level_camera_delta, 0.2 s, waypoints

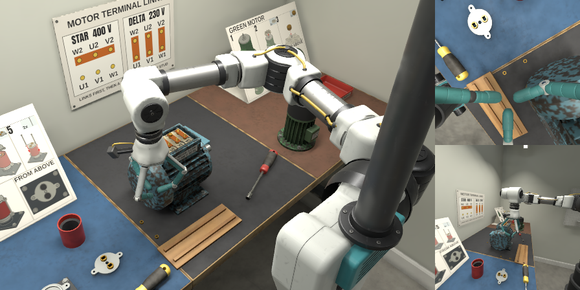R -121 798 724, 0 100 1, 27 -1 96, 19, tips 0 -16 168, 14 8 167, -13 8 167. Base. Camera 947, 3 65 76, 100 -5 0

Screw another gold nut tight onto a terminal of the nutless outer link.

R498569482499455501501t500500500i500500500m500500500 B500500500
